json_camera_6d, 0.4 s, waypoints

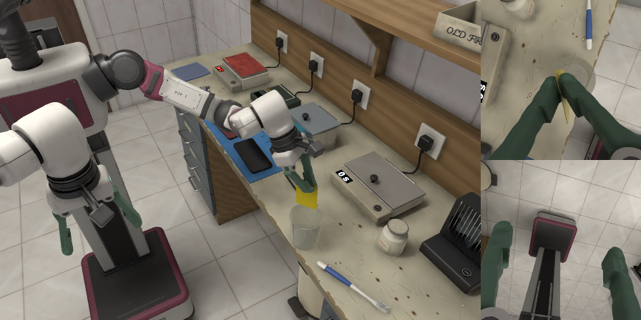R -234 121 608, 5 74 67, -90 33 -30, 100. L 159 59 837, 45 79 41, -52 61 -60, 0. Camera 808, -5 -74 -67
{"right": {"position": [-0.234, 0.121, 0.608], "rotation": [0.443, 0.579, -0.685, -0.895, 0.332, -0.298], "gripper": 0.100}, "left": {"position": [0.159, 0.059, 0.837], "rotation": [0.724, -0.057, -0.688, -0.519, 0.612, -0.597], "gripper": 0.000}}

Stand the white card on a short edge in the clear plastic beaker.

{"right": {"position": [-0.235, 0.121, 0.608], "rotation": [0.443, 0.580, -0.684, -0.895, 0.332, -0.298], "gripper": 0.100}, "left": {"position": [0.161, 0.073, 0.836], "rotation": [0.743, -0.029, -0.669, -0.505, 0.632, -0.588], "gripper": 0.000}}
